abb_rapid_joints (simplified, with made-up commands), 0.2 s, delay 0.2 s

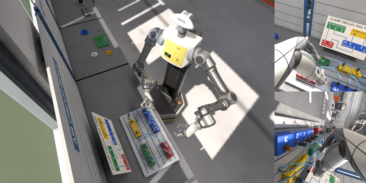R joints 26 13 -50 111 6 -52 -45, 611 83 142, 85 6 -52, -7 100 0, 14, tips 16 29 122, 18 73 124, 7 47 80, -11 43 71. L joints 18 65 -4 108 81 -55 48, 651 397 280, 12 -70 -70, -99 -16 -1, 15, tips 16 -29 122, 18 -72 123, 7 -47 80, -11 -44 71. Torso joints 794. Base. Camera 1142 438 1406, -42 -35 -84, -64 76 0
T_ROB_R: MoveAbsJ [25.7,12.9,-50.0,111.4,5.5,-52.4,-44.9], v10, fine, tool0;
T_ROB_R: g_MoveTo 14.4;
T_ROB_R: Set_thumb [16.2,29.2,122.2];
T_ROB_R: Set_index [17.9,72.7,123.8];
T_ROB_R: Set_middle [6.8,46.9,80.0];
T_ROB_R: Set_ring [-10.6,43.4,71.0];
T_ROB_L: MoveAbsJ [18.0,64.6,-3.7,107.7,80.9,-54.9,47.7], v10, fine, tool0;
T_ROB_L: g_MoveTo 14.7;
T_ROB_L: Set_thumb [16.1,-28.9,122.2];
T_ROB_L: Set_index [17.8,-72.4,123.4];
T_ROB_L: Set_middle [7.0,-47.3,80.3];
T_ROB_L: Set_ring [-10.7,-43.6,71.4];
Set_torso [793.6];
Set_base [0.0,0.0,0.0];

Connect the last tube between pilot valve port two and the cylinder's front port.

T_ROB_R: MoveAbsJ [31.2,12.2,-45.7,113.6,-9.9,-72.1,-26.6], v400, fine, tool0;
T_ROB_R: g_MoveTo 14.3;
T_ROB_R: Set_thumb [16.7,29.2,122.2];
T_ROB_R: Set_index [17.9,72.4,123.7];
T_ROB_R: Set_middle [6.8,47.1,79.9];
T_ROB_R: Set_ring [-10.6,43.4,71.1];
T_ROB_L: MoveAbsJ [16.5,68.6,0.5,109.6,82.6,-56.5,51.1], v100, fine, tool0;
T_ROB_L: Set_thumb [16.5,-29.0,122.2];
T_ROB_L: Set_index [17.8,-72.2,123.4];
T_ROB_L: Set_middle [6.9,-46.9,80.3];
T_ROB_L: Set_ring [-10.7,-43.5,71.1];
Set_base [-0.1,-0.2,0.0];
